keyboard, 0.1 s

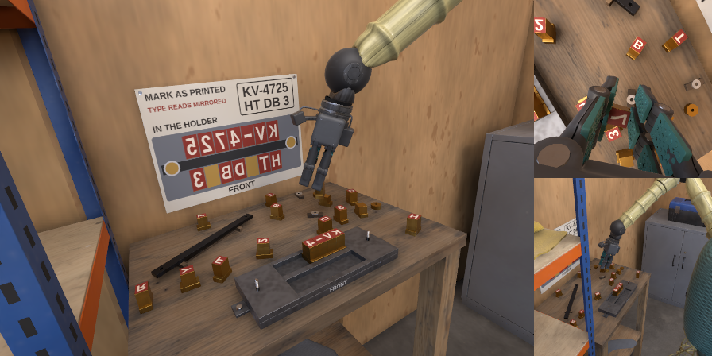R 84 202 571, -33 94 11, 31 0 95, 23. Base. Camera 316, -4 32 95, 99 11 0

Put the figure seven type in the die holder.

> a9 s23 q6 x23
